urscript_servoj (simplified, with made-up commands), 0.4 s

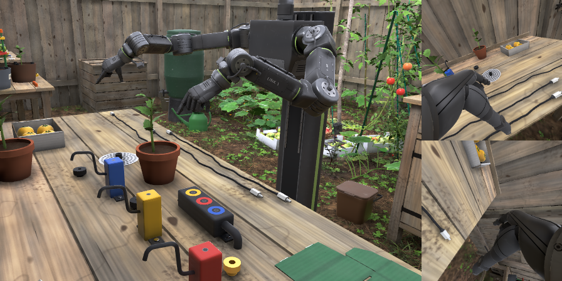R joints 80 34 -76 67 33 -78 25, 698 -320 146, -1 -56 -83, 100 -2 0, 61, tips 13 -11 103, 13 89 104, 5 37 63, -9 33 56, -18 32 51. L joints 44 40 -24 90 61 -72 27, 619 237 130, 1 -44 -90, -100 4 -3, 61, tips 13 11 103, 13 -89 104, 5 -36 63, -8 -34 56, -18 -33 50. Torso joints 682. Base. Camera 1161 1182 391, -51 -80 -31, -84 53 2
right: servoj([1.3996, 0.5963, -1.3214, 1.1759, 0.5802, -1.3628, 0.4291])
right: rq_move(63)
right: set_thumb([0.013, -0.011, 0.103])
right: set_index([0.013, 0.089, 0.104])
right: set_middle([0.005, 0.037, 0.063])
right: set_ring([-0.009, 0.033, 0.056])
right: set_little([-0.018, 0.032, 0.051])
left: servoj([0.7714, 0.7030, -0.4169, 1.5679, 1.0605, -1.2482, 0.4742])
left: rq_move(63)
left: set_thumb([0.013, 0.011, 0.103])
left: set_index([0.013, -0.089, 0.104])
left: set_middle([0.005, -0.036, 0.063])
left: set_ring([-0.008, -0.034, 0.056])
left: set_little([-0.018, -0.033, 0.050])
set_torso([0.682])
set_base([0.000, 0.000, 0.0000])

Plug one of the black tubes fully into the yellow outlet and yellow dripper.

right: servoj([1.4005, 0.5971, -1.3206, 1.1771, 0.5809, -1.3636, 0.4292])
right: set_thumb([0.013, -0.010, 0.103])
right: set_middle([0.005, 0.036, 0.063])
left: servoj([1.1702, 0.5458, -0.9807, 1.2680, 0.7106, -1.3294, 0.4399])
left: set_thumb([0.013, 0.010, 0.103])
left: set_ring([-0.009, -0.034, 0.056])
left: set_little([-0.017, -0.033, 0.051])
set_base([0.000, 0.000, 0.0001])
